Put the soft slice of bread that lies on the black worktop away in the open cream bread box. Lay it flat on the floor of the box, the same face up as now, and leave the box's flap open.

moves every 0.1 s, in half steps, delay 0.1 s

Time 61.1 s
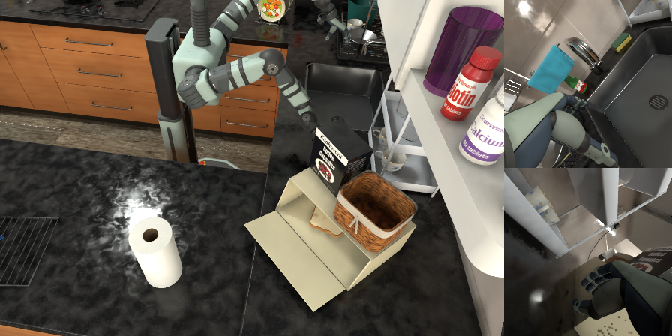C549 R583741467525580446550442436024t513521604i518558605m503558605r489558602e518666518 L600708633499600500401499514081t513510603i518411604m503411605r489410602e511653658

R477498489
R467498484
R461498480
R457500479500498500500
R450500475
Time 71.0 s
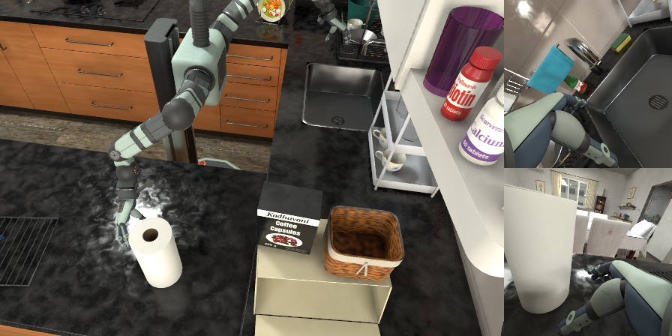C549 R418743390553575461445495416081t513490603i518588604m503589606r490589602e450665445 L600708633499600500401499514081t513510603i518411604m503411605r489410602e511653658

R514534469486498471500e473564482
R514532471488500471500e475558486
R511524479490500477500e481544491
R507516488493500484500e490532495
R504506494495500490500
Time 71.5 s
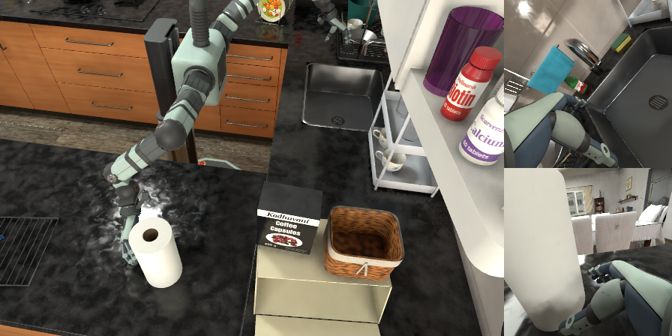C549 R423750382569557455446500416081t512490603i518588605m503589606r490590602e443681440 L600708633499600500401499514081t513510603i518411604m503411605r489410602e511653658

hold
R498498502
hold
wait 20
R508498495
R517498491
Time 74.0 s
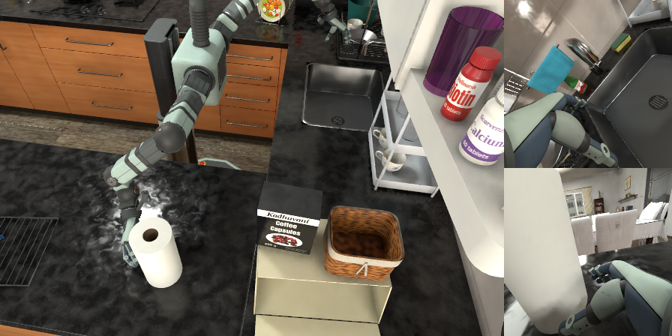C549 R423751381571553454445500416081t512490603i518588605m503589606r490590602e442684440 L600708633499600500401499514081t513510603i518411604m503411605r489410602e511653658

R529498490
R536498492500498500500
R546498495500494500500e520482503
R552498499500492500500i500501500e524484502
R554498501500492500500
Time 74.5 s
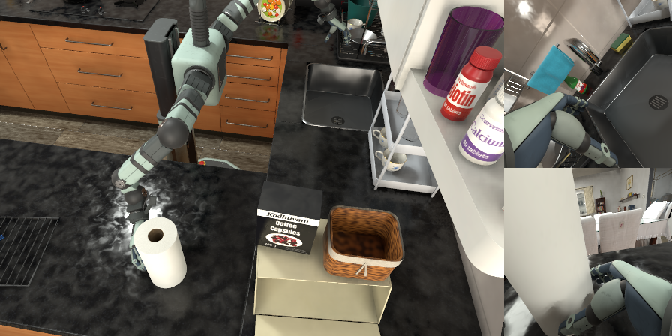C549 R432751379572553455447500415081t512490603i518589604m503589606r490590602e445679440 L600708633499600500401499514081t513510603i518411604m503411605r489410602e511653658

R554498501500492500500
R554498503500492500500
R554498503500492500500
R554498503500494500500i500498501
R554498505500494500500
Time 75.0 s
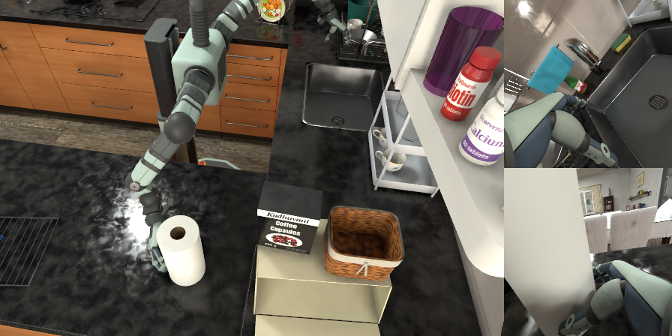C549 R447751378575553460453500412081t512490603i518591604m503589606r490590602e450675441 L600708633499600500401499514081t513510603i518411604m503411605r489410602e511653658

R553498507500494500500
R553496509500494500500
R553496509500494500500i500498501
R553498509500494500500
R553498511500494500500i500498501
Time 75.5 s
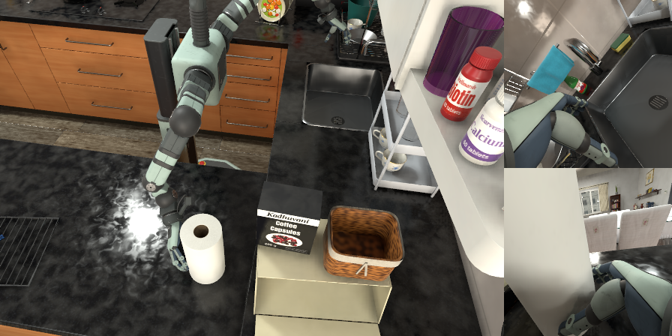C549 R462751380577553464458500409081t512489603i518590604m503589606r490590602e455670443 L600708633499600500401499514081t513510603i518411604m503411605r489410602e511653658

R553498513500496500500
R549498511500496500500e529490508
R543498509500496500500e528494506
R533498508
R520498505500498500500
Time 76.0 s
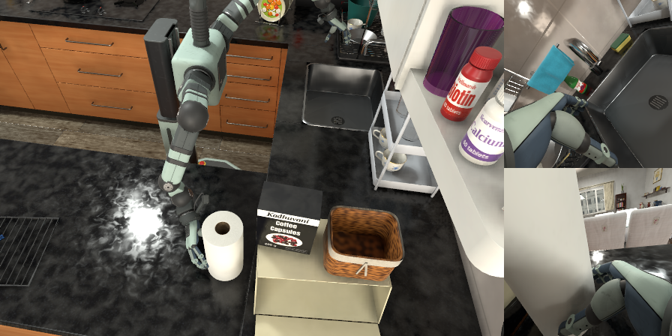C549 R476751382578553467461500408081t512489603i518589604m503589606r490590602e460667445 L600708633499600500401499514081t513510603i518411604m503411605r489410602e511653658

R510498503
hold
hold
hold
hold
R486496507
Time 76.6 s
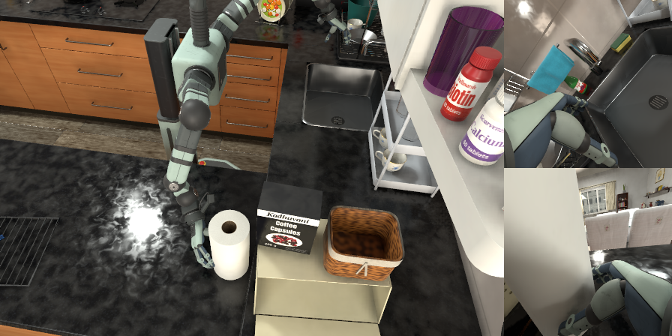C549 R479751382578553468462500407081t512489603i518589604m503589606r490590602e461666445 L600708633499600500401499514081t513510603i518411604m503411605r489410602e511653658

R473492512
R457488519i501500500
R449480523500502500500i500501500
R450462527500506500500
R454444529498510500500
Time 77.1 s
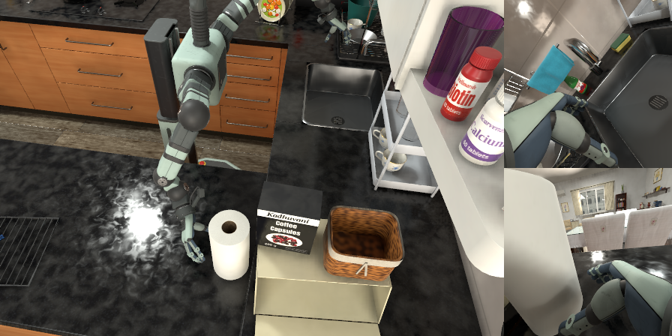C549 R470748386578554467461500408081t512489603i518588605m503589606r490590602e461666445 L600708633499600500401499514081t513510603i518411604m503411605r489410602e511653658

R460432529498514498500
R466428528500516498500
R472436526500514500500
R477446521500512500500
R483462515500508498500
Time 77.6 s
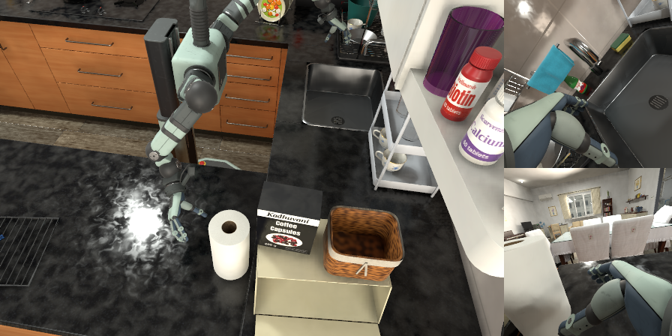C549 R460731393573553457450500414081t512490603i518589604m503589606r490590602e466655452 L600708633499600500401499514081t513510603i518411604m503411605r489410602e511653658

R487474511500504498500
R492488505500502500500
R496496502
hold
hold
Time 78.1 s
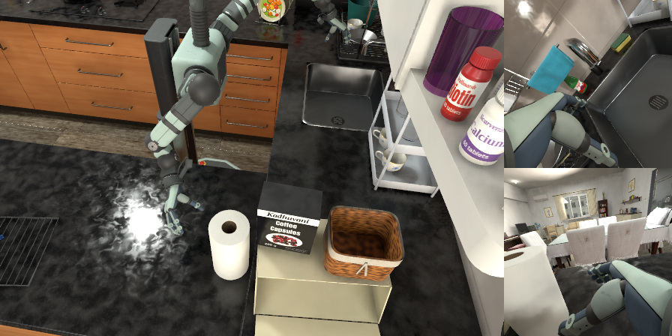C549 R458726395572553455447500415081t512490603i518589604m503589606r490590602e468651456 L600708633499600500401499514081t513510603i518411604m503411605r489410602e511653658

hold
hold
hold
hold
hold
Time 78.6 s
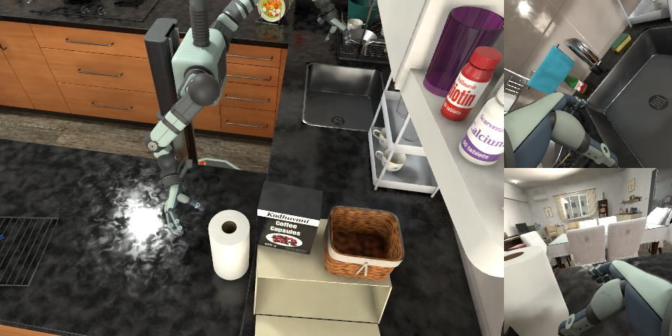C549 R458726395572553455447500415081t512490603i518589604m503589606r490590602e468651455 L600708633499600500401499514081t513510603i518411604m503411605r489410602e511653658

hold
hold
hold
hold
hold
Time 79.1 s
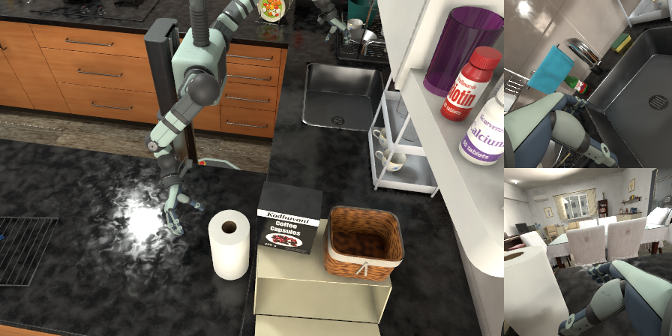C549 R458726395572553455447500415081t512490603i518589604m503589606r490590602e468651455 L600708633499600500401499514081t513510603i518411604m503411605r489410602e511653658

done
